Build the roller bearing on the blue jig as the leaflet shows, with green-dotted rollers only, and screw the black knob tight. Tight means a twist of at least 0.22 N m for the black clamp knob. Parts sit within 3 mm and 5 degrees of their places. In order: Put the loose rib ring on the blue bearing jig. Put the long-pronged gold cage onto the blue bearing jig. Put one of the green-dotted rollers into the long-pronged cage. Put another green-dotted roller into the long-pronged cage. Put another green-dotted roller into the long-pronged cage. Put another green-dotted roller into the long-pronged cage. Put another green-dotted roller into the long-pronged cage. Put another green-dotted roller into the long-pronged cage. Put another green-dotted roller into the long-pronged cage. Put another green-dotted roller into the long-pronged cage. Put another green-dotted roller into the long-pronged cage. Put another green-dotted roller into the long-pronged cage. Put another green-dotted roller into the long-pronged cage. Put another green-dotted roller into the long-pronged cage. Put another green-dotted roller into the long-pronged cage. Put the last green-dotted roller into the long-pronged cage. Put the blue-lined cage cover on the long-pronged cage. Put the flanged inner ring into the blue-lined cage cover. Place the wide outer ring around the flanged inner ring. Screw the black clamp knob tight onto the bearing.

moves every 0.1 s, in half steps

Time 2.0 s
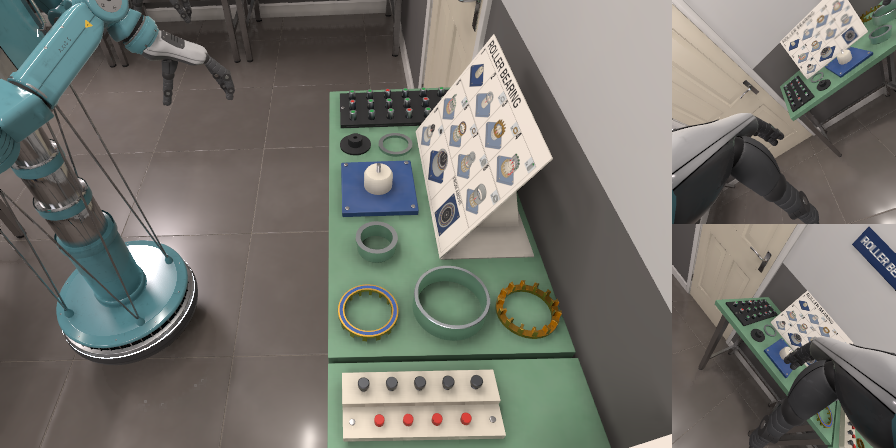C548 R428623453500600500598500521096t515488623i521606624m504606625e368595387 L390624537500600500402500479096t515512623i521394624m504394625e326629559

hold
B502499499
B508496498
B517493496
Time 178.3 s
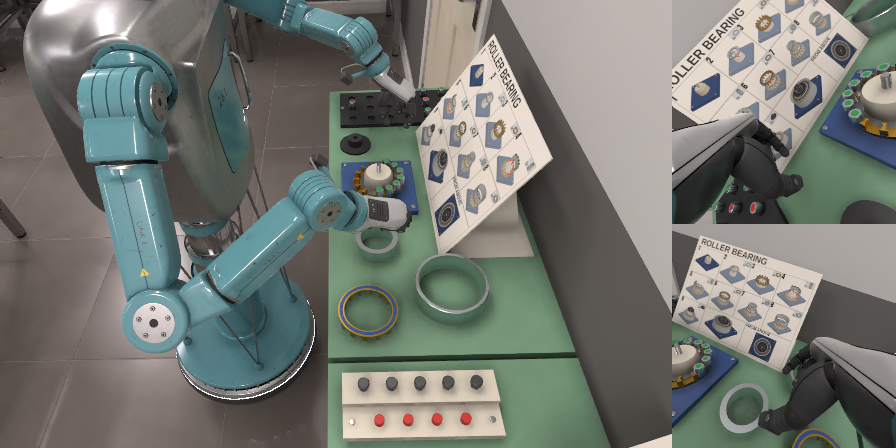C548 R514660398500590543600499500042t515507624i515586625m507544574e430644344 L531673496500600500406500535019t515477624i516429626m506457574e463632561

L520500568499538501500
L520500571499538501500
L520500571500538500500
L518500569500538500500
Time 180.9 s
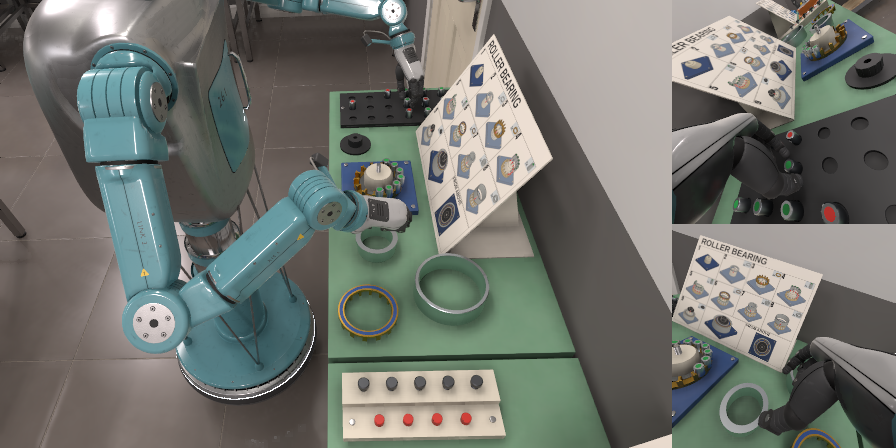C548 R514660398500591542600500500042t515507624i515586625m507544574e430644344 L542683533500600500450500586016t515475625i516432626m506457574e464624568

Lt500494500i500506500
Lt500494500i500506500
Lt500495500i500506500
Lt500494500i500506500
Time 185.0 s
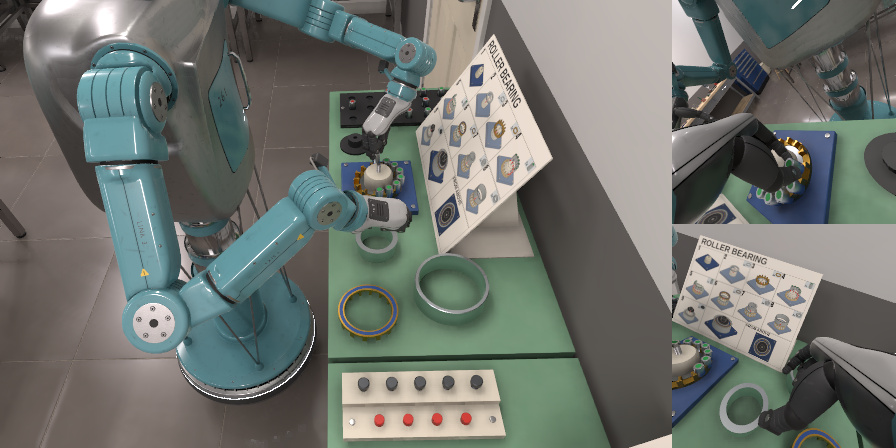C548 R514660398500591542600500500042t515507624i515586625m507544574e430644344 L517673466500600500567500575004t518467624i517441625m506455563e487625532

L504512496500502500500
L503516500t502475490
L500522500
L500524500
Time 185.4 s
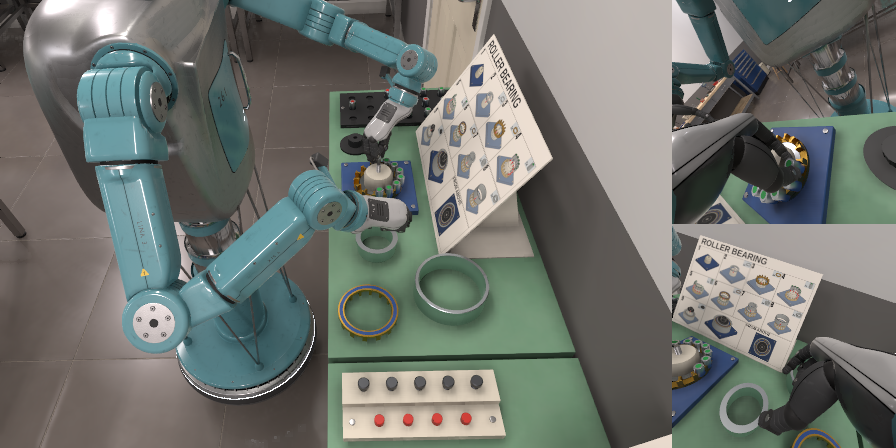C548 R514660398500591542600500500042t515507624i515586625m507544574e430644344 L517677466500600500567500574004t518467624i517441625m506455563e486626530

L500516500
hold
hold
Lt501480493i503519492
Lt500493498i500507498
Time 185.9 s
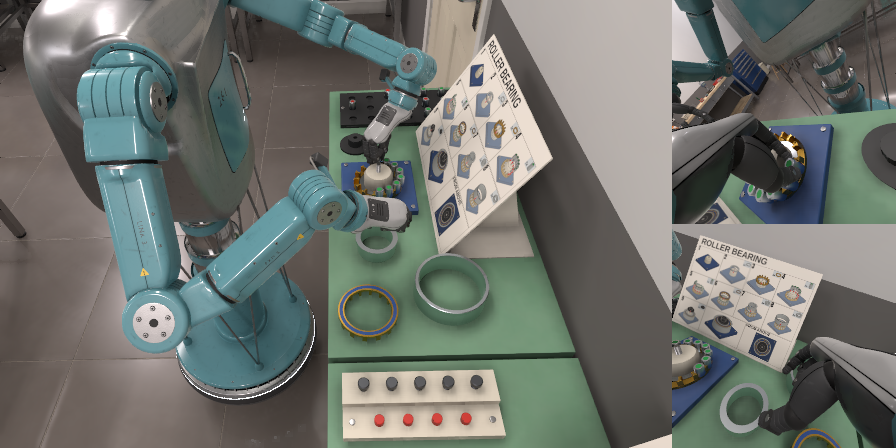C548 R514660398500591542600500500042t515507624i515586625m507544574e430644344 L517678466500600500567500574004t518467624i517441626m506455563e486626530

Lt500501500i499500500
Lt500501500i499499500
Lt501501500i500498500
Lt500501500i500497500
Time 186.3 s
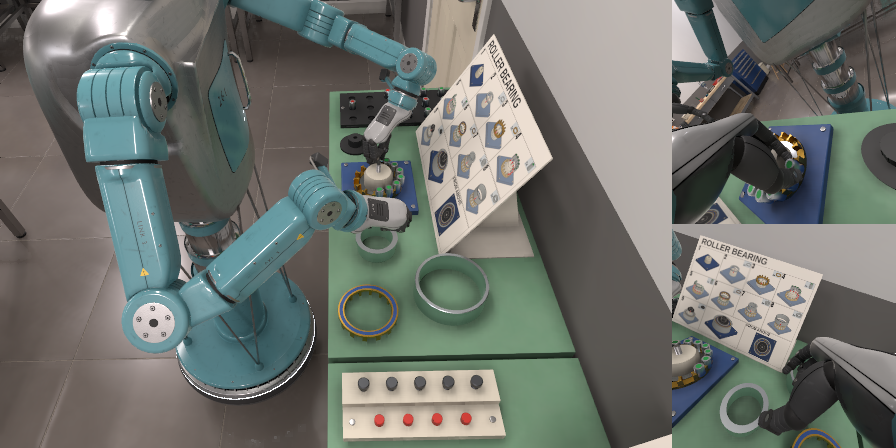C548 R514660398500591542600500500042t515507624i515586625m507544574e430644344 L517678466500600500567500574007t518470625i517440626m506455563e486626530

Lt499504500i499493500m500500502
Lt498505500i498492500m500501505
Lt498503499i498491500m500501504
Lt499500500i498491501m500503505
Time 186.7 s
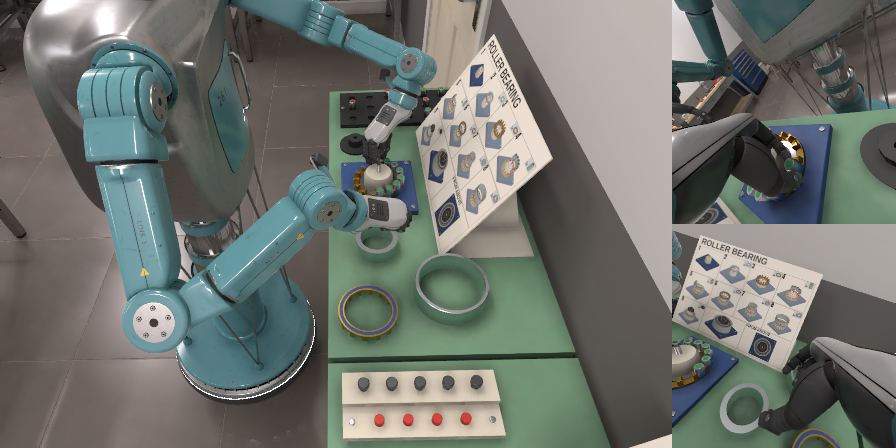C548 R514660398500591542600500500042t515507624i515586625m507544574e430644344 L517679466500600500567500574012t516474624i516438624m506456567e486626530

L499498496t499499500i497490501m500502504
L499482496i497490501
L503466500500498500500t499503500i497486501m500500502
L511468525500488500500i497486501m500499502
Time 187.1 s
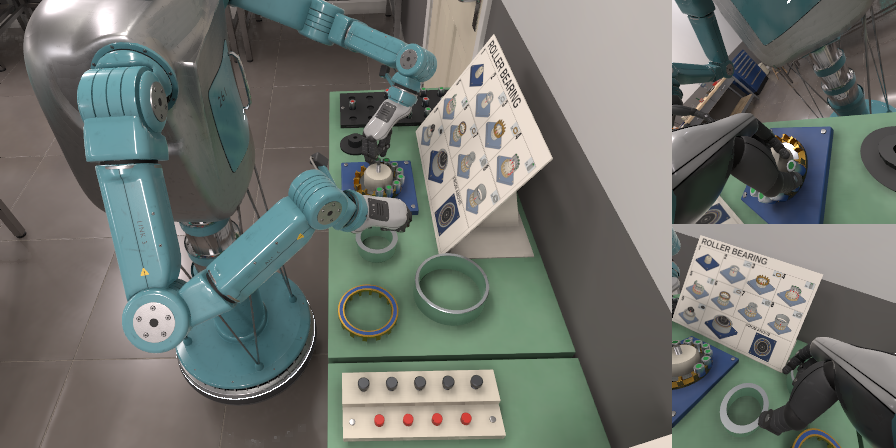C548 R514660398500591542600500500042t515507624i515586625m507544574e430644344 L517675466500600500567500574014t515474624i515431625m507458571e486625531

L519482555500478500500t500503500i498489501
L525494579500470500500i501500500
L527498591500466500500i501507500m500499502
L528500595500464500500i502508500
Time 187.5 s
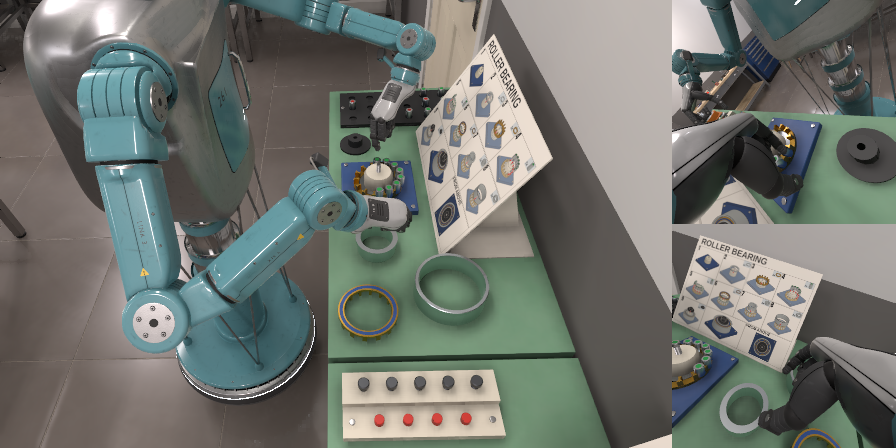C548 R514660398500591543600499500042t515507624i515586625m507544574e430644344 L522673481500600501551499586021t515477624i514425625m507457573e483625543

L530500594500464500500i501505500e470488566
L530500594500464500500
L530500594500462500500
L528502595500462500500
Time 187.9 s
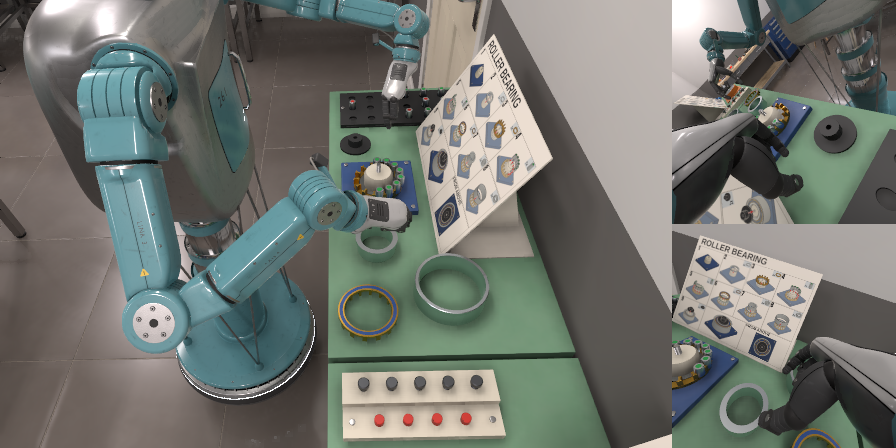C548 R514660398500590543600500500042t515507624i515586625m507544574e430644344 L528673500500600500527500596019t515477624i515429626m507457574e476623556

L528500595500462500500
L530500594500464500500
L530500594500464500500
L530500594500464500500
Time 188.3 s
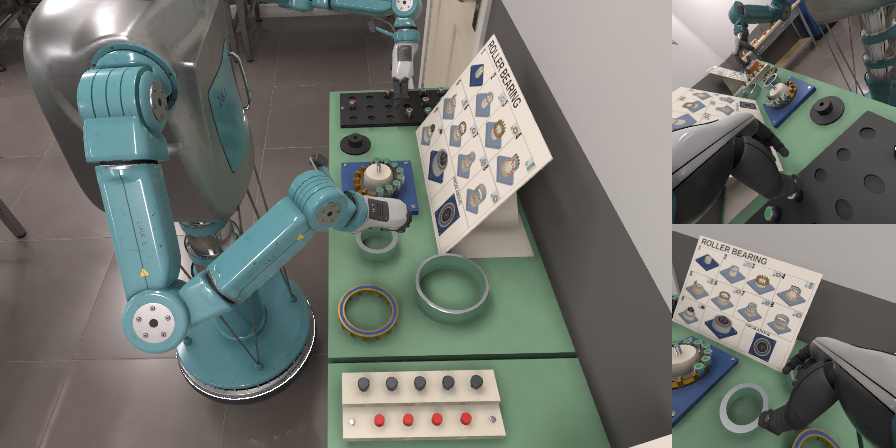C548 R514660398500591543600500500042t515507624i515586625m507544574e430644344 L534673520500600500500500600019t515477624i515429626m507457574e471621563

L530500594501462499500
L528502592501462499500
L527502588500466500500e490484516
L521510567500478500500
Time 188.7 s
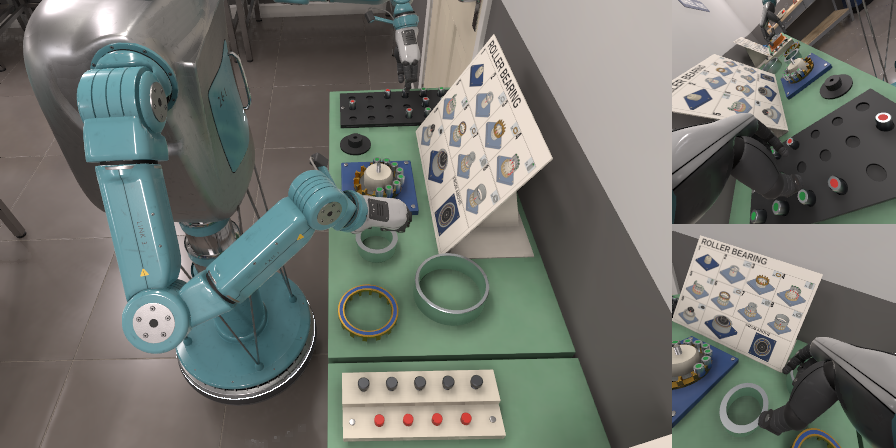C548 R514660398500591543600499500042t515507624i515586625m507544574e430644344 L540673539500600500474500597019t515477624i515429626m507457574e468618568

L513518542501490499500
L506516516
L502508506
hold
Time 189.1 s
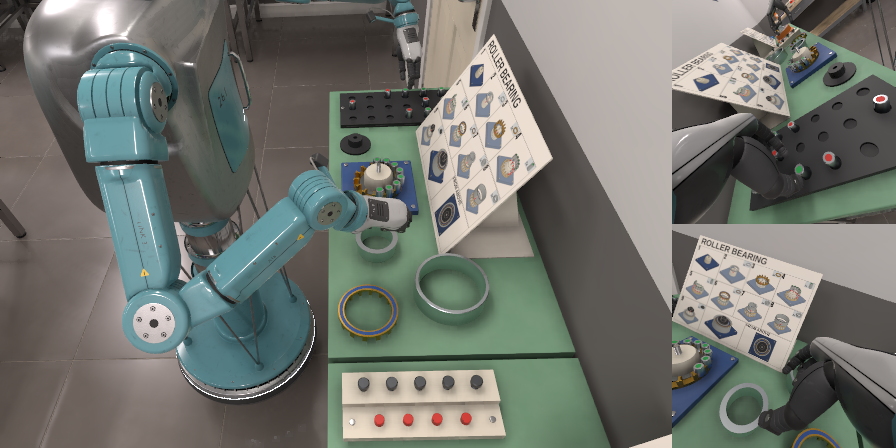C548 R514660398500591542600500500042t515507624i515586625m507544574e430644344 L542676545500600500470500595019t515477624i515429626m507457574e469618567

hold
hold
L499514499500498500500
L499526499
L499534499500498500500
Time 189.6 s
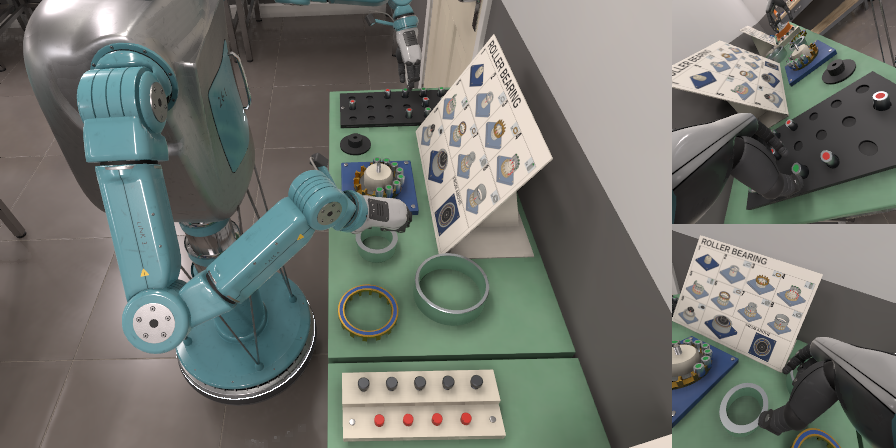C548 R514660398500591542600500500042t515507624i515586625m507544574e430644344 L542679545500600500469500595019t515477624i515429626m507457574e468619566

L500530500
L500518500
L500506500
hold
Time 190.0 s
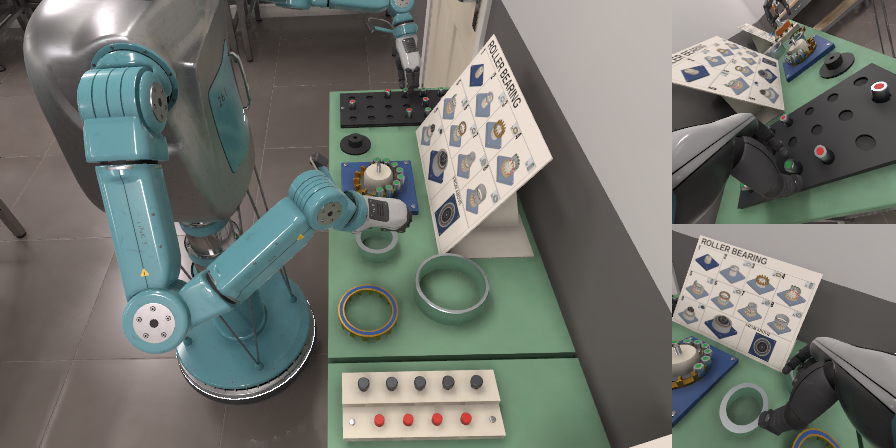C548 R514660398500591542600500500042t515507624i515586625m507544574e430644344 L542683545500600500469500595019t515477624i515429626m507457574e469621565

Lt500495500i500505500
hold
Lt500495500i500506500
Lt500495500i500506500
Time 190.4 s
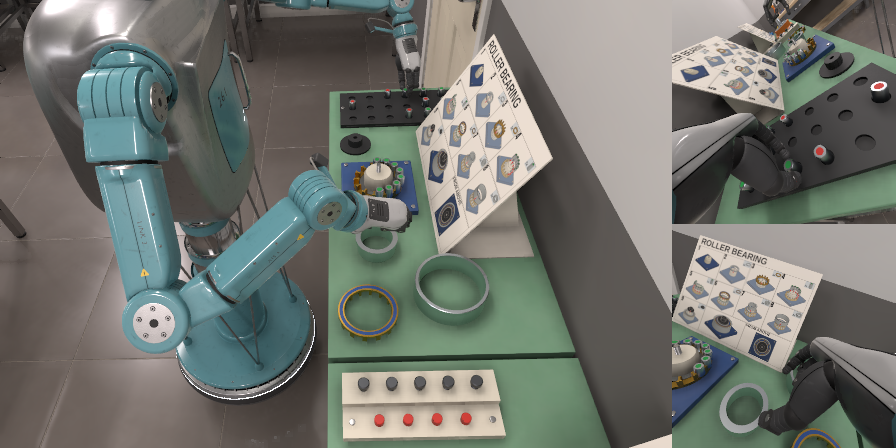C548 R514660398500591542600500500042t515507624i515586625m507544574e430644344 L542683545500600500469500595011t515472624i515435626m507457574e469621565

Lt500496500i500506500
Lt500496500i501506500
Lt500495500
Lt500495498i501506498
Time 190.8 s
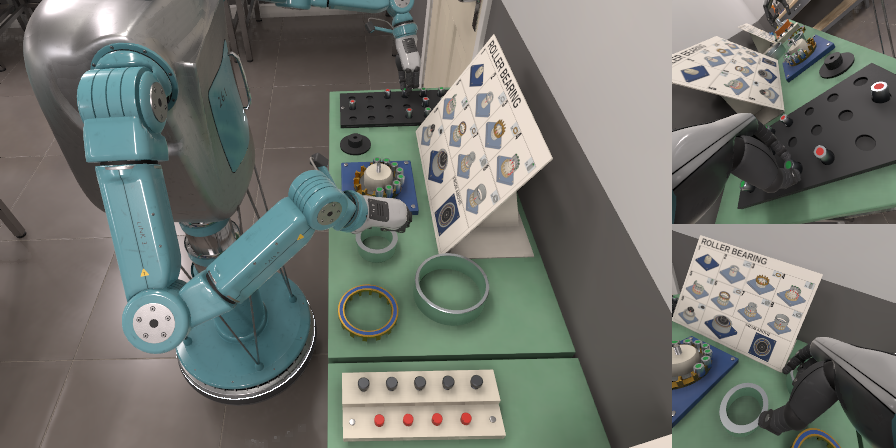C548 R514660398500591542600500500042t515507624i515586625m507544574e430644344 L542683545500600500469500595006t515469625i516439626m507457574e469621565

Lt501485495i502516494m500500497
Lt502477490i504524489
L501488499t503475490i505524489m500500497
L501466499t503475490i505525489m500500497
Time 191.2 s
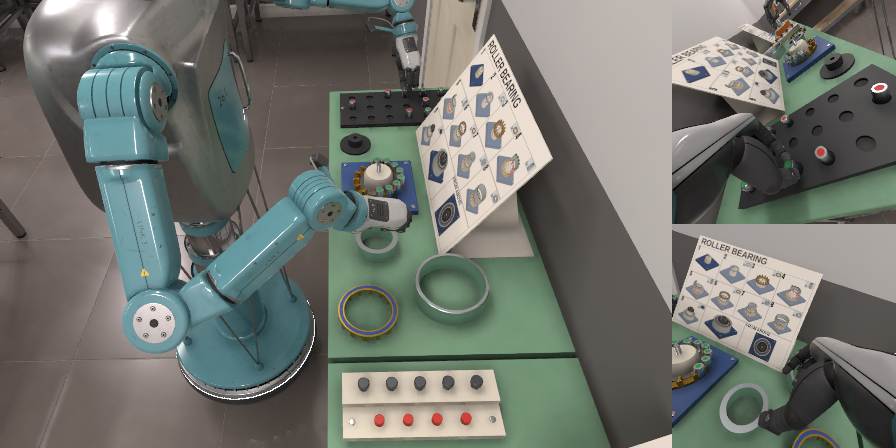C548 R514660398500591542600500500042t515507624i515586625m507544574e430644344 L542681544500600500469500595004t516467624i516441625m507457571e469621565

L497446487m500500497
L485434465500502500500m500500497
L475444439499508501500m500500497
L467468417499518501500
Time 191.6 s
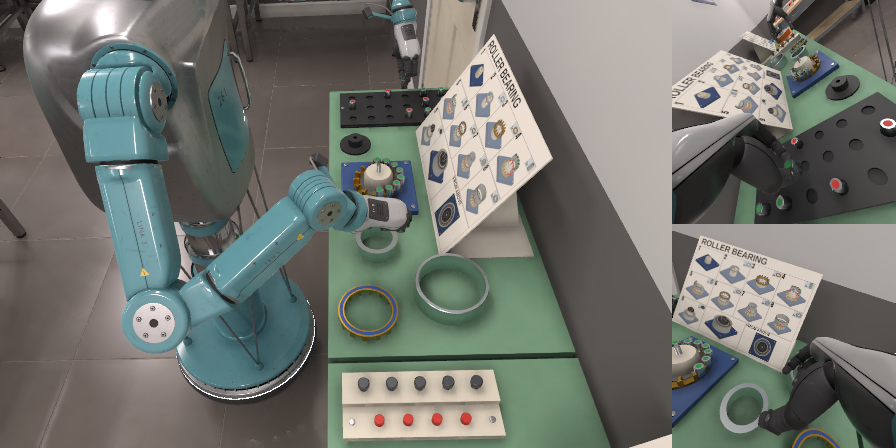C548 R514660398500591543600499500042t515507624i515586625m507544574e430644344 L538670536500600500472500596004t516467624i516441625m507456567e466618570

L463490404499526501500m500500497e503502497
L462498400500528500500
L464498401500526500500m500500497
L462500400499526501500
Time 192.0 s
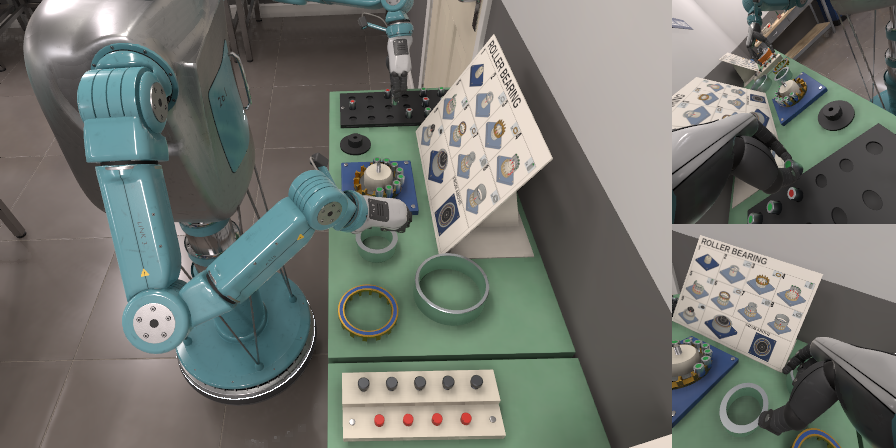C548 R514660398500591542600500500042t515507624i515586625m507544574e431644344 L531669515500600501491499600004t516467624i516441625m507456564e467619568

L464500401499528501500
L462502400500528500500m500499499
L462500400500528500500
L461500401499526501500
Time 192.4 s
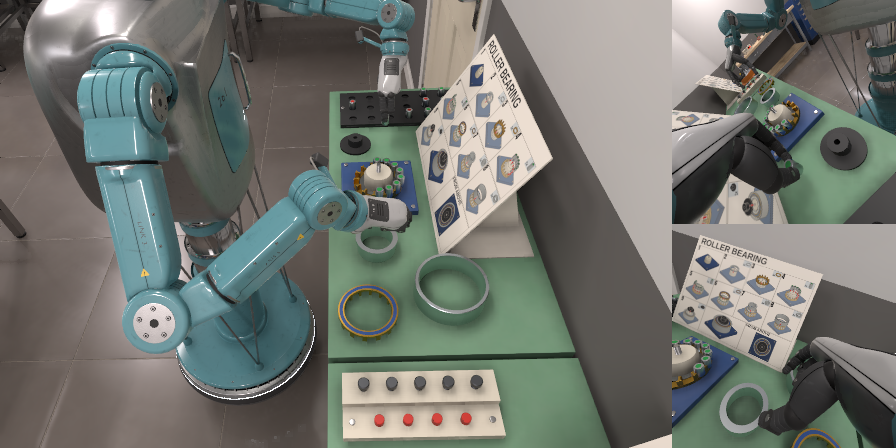C548 R514660398500591542600500500042t515507624i515586625m507544574e431644344 L523669494500600501511499599004t516467624i516441625m507455563e472623561

L464498401499526501500
L464500401500528500500
L464498401500528500500e535506443
L463500404500526500500
